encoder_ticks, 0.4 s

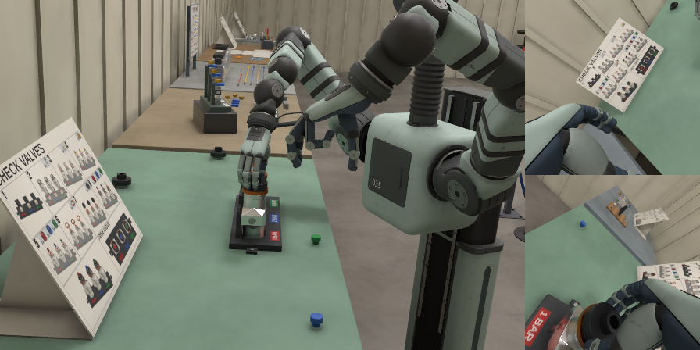R joints 154 40 50 128 35 -16 -43, 409 -91 141, 0 0 -100, 67 74 -1, 45, tips 13 10 105, 19 67 105, 3 68 106, -11 62 102. L joints 162 35 28 65 59 -62 -90, 503 347 315, -1 0 -100, -82 57 1, 66, tips 13 0 105, 20 -79 106, 5 -78 106, -8 -34 55. Torso joints 621. Base. Camera 942 1082 547, -40 -87 -29, -91 41 5
3805,2504,2614,3504,2446,1861,1557,45,13,10,105,19,67,105,3,68,106,-11,62,102,3886,2450,2368,2782,2721,1345,1022,66,13,0,105,20,-79,106,5,-78,106,-8,-34,55,621,0,0,2048

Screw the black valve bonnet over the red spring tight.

3844,2275,2700,3540,2695,1948,2230,30,13,21,104,18,61,104,3,64,105,-11,62,102,3884,2451,2369,2782,2721,1347,1023,66,13,0,105,20,-79,106,5,-78,106,-8,-34,55,621,0,0,2048
